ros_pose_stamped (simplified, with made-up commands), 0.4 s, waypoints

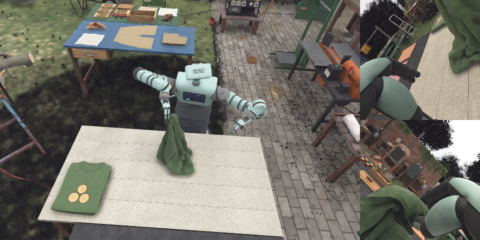R 639 -111 380, 51 14 -85, 82 23 52, 4, tips 16 35 102, 18 52 106, 2 51 105. L 559 331 287, 16 -15 -98, -72 66 -22, 81, tips 13 10 103, 18 -89 104, 3 -90 105. Base. Camera 1564 105 1372, -68 -10 -73, -19 98 4
right_pose: {position: {x: 0.6387, y: -0.1114, z: 0.3797}, orientation: {x: 0.582, y: 0.766, z: 0.218, w: 0.164}}
right_gripper: {position: 0.0035}
right_thumb: {thumb_x: 0.0155, thumb_y: 0.0351, thumb_z: 0.1024}
right_index: {index_x: 0.0181, index_y: 0.0519, index_z: 0.1060}
right_middle: {middle_x: 0.0021, middle_y: 0.0505, middle_z: 0.1054}
left_pose: {position: {x: 0.5594, y: 0.3312, z: 0.2871}, orientation: {x: -0.402, y: 0.909, z: -0.101, w: 0.042}}
left_gripper: {position: 0.0806}
left_thumb: {thumb_x: 0.0127, thumb_y: 0.0103, thumb_z: 0.1033}
left_index: {index_x: 0.0178, index_y: -0.0890, index_z: 0.1043}
left_middle: {middle_x: 0.0035, middle_y: -0.0895, middle_z: 0.1052}
base: {forward: 0.0000, left: 0.0000, turn_left: 0.000}

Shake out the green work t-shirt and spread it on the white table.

right_pose: {position: {x: 0.6380, y: -0.1486, z: 0.3400}, orientation: {x: 0.596, y: 0.768, z: 0.185, w: 0.143}}
right_gripper: {position: 0.0000}
right_thumb: {thumb_x: 0.0185, thumb_y: 0.0684, thumb_z: 0.0808}
right_index: {index_x: 0.0164, index_y: 0.0232, index_z: 0.0906}
right_middle: {middle_x: 0.0039, middle_y: 0.0360, middle_z: 0.0979}
left_pose: {position: {x: 0.5615, y: 0.3249, z: 0.2835}, orientation: {x: -0.418, y: 0.905, z: -0.078, w: 0.034}}
